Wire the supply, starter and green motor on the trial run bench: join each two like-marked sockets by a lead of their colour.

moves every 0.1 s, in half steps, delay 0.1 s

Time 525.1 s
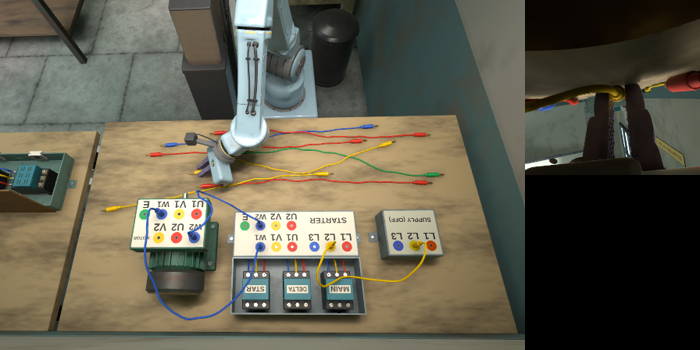C566 R450692339427566482524500403010e495602407

hold
R500498500501502496500
R500492500503506492500
R498480499502514489500
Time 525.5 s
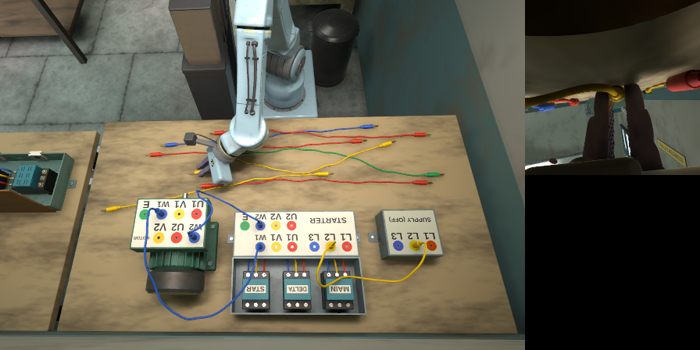C566 R450692339428568483523500403010e495602408

R498470499501520484500
R500460500503524478500
R501450498502526475500
R502446497502528475500
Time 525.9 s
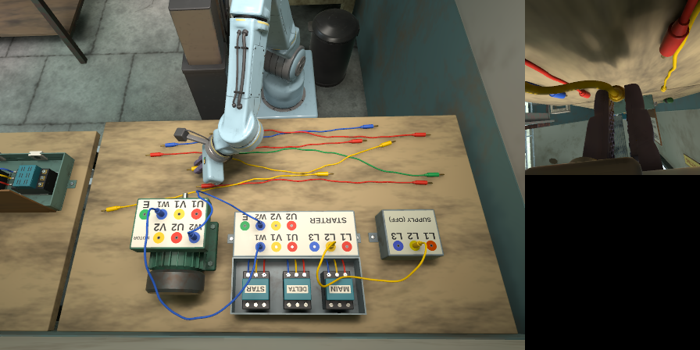C566 R450684339437577495507500400010e495601409

R502444497500528474500
R501444496498528474500
R501444496497528476500
R502444494495528475500
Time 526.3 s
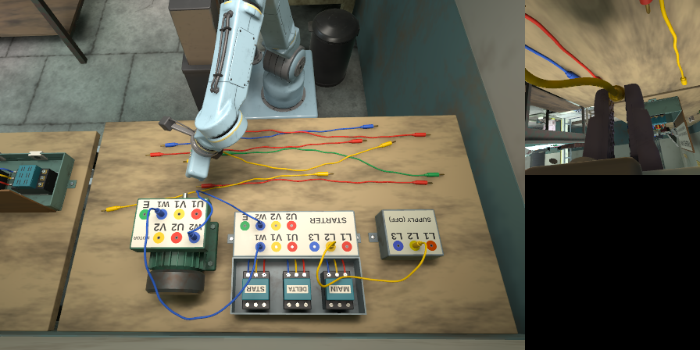C566 R451672338453588506486499401010e494601410

R502444494495528475500e480504494
R502444494494528477500e478506493
R500444493492528476500
R501444491489528476500
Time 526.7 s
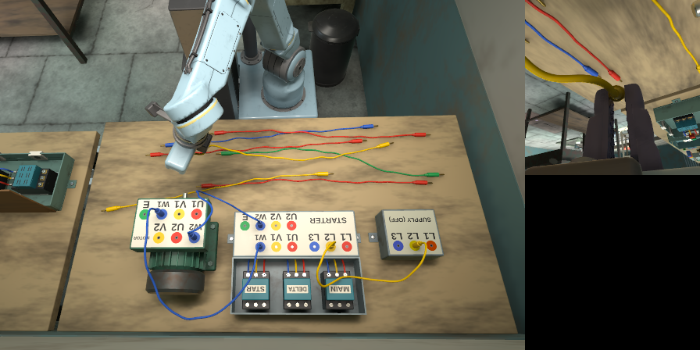C566 R451659337472596510465499406010e491602409

R500444488488528478500
R502446487488528478500
R503446485488528478500
R501446484487528480500
